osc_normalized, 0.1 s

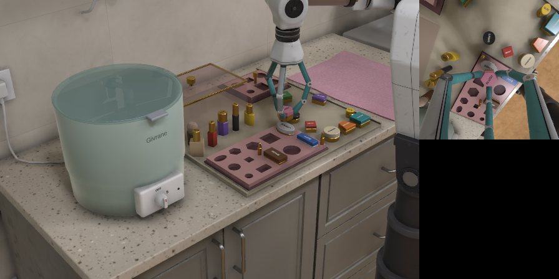R 443 -145 91, 0 0 -100, -99 16 0, 32, tips 0 -22 199, 19 12 199, -19 11 199. Base. Camera -387 1062 879, 58 -63 -51, -75 -66 -4

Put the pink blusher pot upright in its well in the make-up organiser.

[0.032, 0.127, -0.021, 0.000, 0.000, 0.000, 0.80, 0.000, 0.000, 0.000, 0.000, 0.000, 0.000, 0.000, 0.000, 0.000, 0.000, 0.000, 0.000]
